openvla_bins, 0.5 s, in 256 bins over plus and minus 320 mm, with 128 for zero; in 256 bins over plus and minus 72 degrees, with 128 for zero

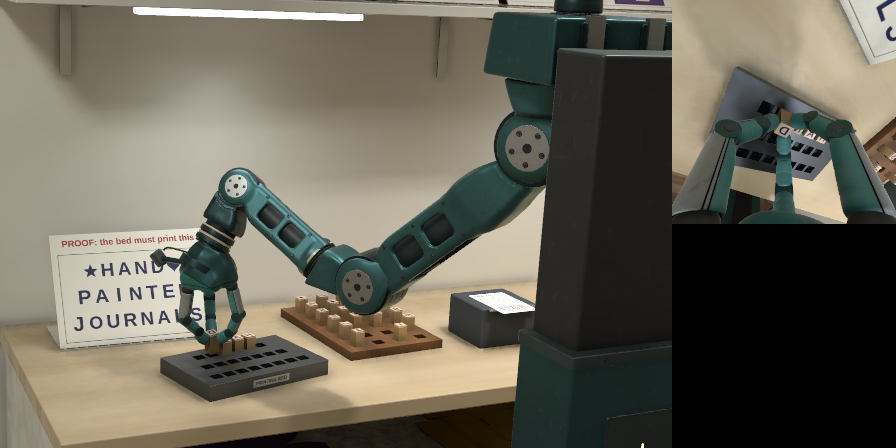R -203 178 1831, 0 92 40, 78 -25 57, 17, tips 0 -16 152, 15 9 152, -15 9 152. Base. Camera 649, 5 -97 -22

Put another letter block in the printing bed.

128 131 127 126 128 128 4 128 128 128 128 128 128 128 128 128 128 128 128
